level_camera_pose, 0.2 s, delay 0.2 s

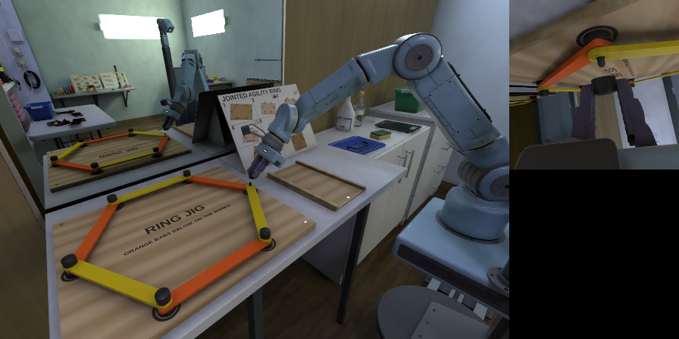R -18 318 635, -62 72 -31, 45 0 -89, 22. Base. Camera 399, -1 44 90, 100 3 0
R496580409438572469545500411022 B500500500

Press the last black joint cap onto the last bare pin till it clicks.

R493583408438572469545500411000
